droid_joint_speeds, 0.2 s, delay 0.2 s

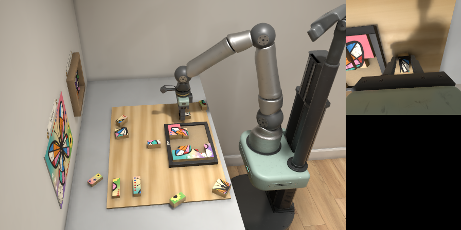R joints 51 10 38 121 -8 51 -9, 421 -114 29, 0 0 -100, 0 -100 0, 40. Torso joints 308. Base. Camera 597 1153 1066, -8 -77 -63, -100 10 1

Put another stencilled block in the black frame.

[0.00, 0.00, 0.00, 0.00, 0.00, 0.00, 0.00, 0.82, 0.000, 0.000, 0.000, 0.00]
